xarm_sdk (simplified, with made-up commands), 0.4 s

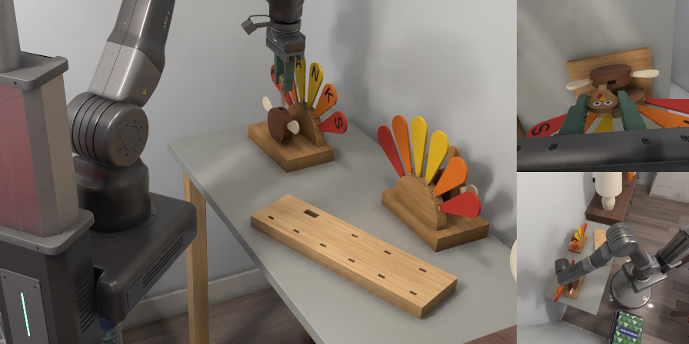R 580 -141 192, 0 0 -100, 69 72 0, 38. Base. Camera -984 -744 934, 79 34 -51, 40 -92 1
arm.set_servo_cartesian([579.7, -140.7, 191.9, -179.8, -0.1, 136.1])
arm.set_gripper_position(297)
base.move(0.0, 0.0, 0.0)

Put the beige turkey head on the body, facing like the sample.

arm.set_servo_cartesian([590.4, -129.4, 188.5, -179.9, -0.1, 140.8])
arm.set_gripper_position(222)
